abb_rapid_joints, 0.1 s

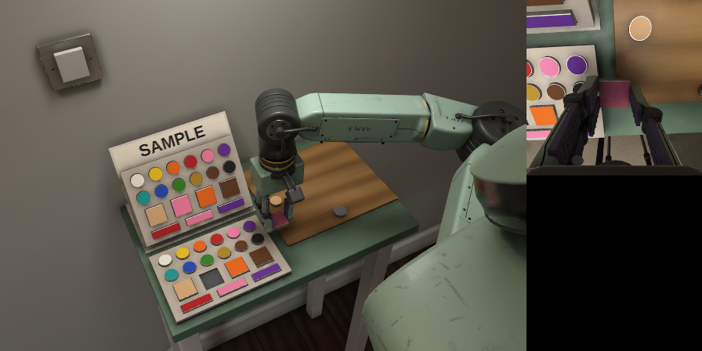R joints 61 98 -77 124 -76 97 -109, 612 12 60, 0 0 -100, -12 -99 0, 35. Torso joints 560. Base. Camera 63 354 833, 61 -35 -72, -51 -86 -1
MoveAbsJ [61.0,98.0,-76.7,123.8,-75.8,96.7,-108.8], vmax, fine, tool0;
g_MoveTo 35.0;
Set_torso [560.1];
Set_base [0.0,0.0,0.0];

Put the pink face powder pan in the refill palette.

MoveAbsJ [53.5,99.3,-77.0,124.9,-74.7,94.9,-101.1], vmax, fine, tool0;
g_MoveTo 26.5;
Set_base [-0.1,0.0,0.0];
